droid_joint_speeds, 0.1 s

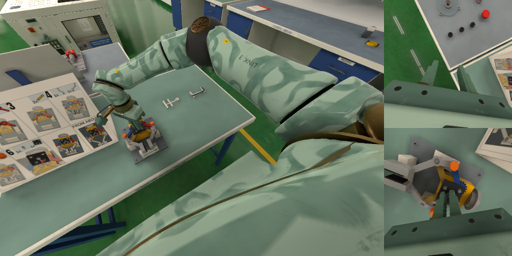R joints 100 2 -117 71 -99 80 -84, 507 1 78, 0 -1 -100, 80 60 -1, 8. L joints 106 119 -89 126 -144 103 26, 279 597 231, 29 36 -89, 79 -61 1, 44. Torso joints 354. Base. Camera 120 -37 528, 47 -29 -83, -52 -85 0

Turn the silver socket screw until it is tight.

[-0.05, 0.03, 0.09, 0.05, -0.13, 0.06, 2.21, 1.00, 0.00, 0.01, 0.00, 0.00, 0.00, -0.01, 0.00, 0.60, 0.000, 0.000, 0.000, 0.00]
